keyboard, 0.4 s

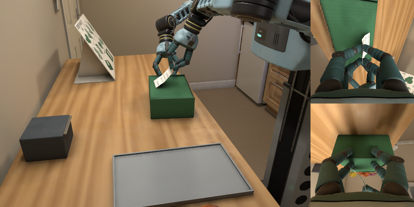R 41 362 1012, -1 82 -57, 100 3 3, 40, tips 19 -28 131, 19 28 131, -19 29 131, -19 -28 131. L 61 289 907, -44 90 -2, -90 -44 -3, 0, tips 19 6 130, 19 -5 130, -19 -5 130, -19 6 130. Base. Camera 1322, -1 44 90, 100 2 0

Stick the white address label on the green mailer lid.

R> r6 w1 x1 middle 0 -2 -1 L> a4 r11 s2 i2 e1 j14 thumb 0 4 2 index 0 -7 5 middle 0 -6 4 ring 0 5 3
